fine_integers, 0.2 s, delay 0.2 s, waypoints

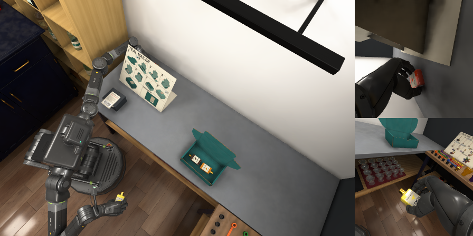R 422 -245 53, 2 32 -95, 99 15 7, 43, tips 15 18 125, 21 78 126, 4 74 125, -12 71 122, -27 72 110. L 352 771 17, 54 27 -80, -49 87 -4, 45, tips 16 -20 124, 21 -78 125, 4 -82 125, -12 -77 121, -27 -79 109. Base. Camera 657 -235 1374, -1 40 -91, 98 20 8
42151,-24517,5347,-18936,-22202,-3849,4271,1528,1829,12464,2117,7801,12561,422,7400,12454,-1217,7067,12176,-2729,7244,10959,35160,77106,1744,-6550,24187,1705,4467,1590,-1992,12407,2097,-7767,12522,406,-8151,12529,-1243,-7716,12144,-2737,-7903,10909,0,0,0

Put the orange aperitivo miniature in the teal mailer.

42213,-24538,5323,-18918,-22202,-3784,2889,1717,3421,12161,2099,6659,12352,393,6914,12305,-1224,7115,12173,-2735,7286,10961,35119,77126,5394,-6557,24186,1695,2902,1613,-3476,12117,2066,-6893,12441,406,-7183,12428,-1243,-7252,12145,-2737,-7434,10909,2,19,-10
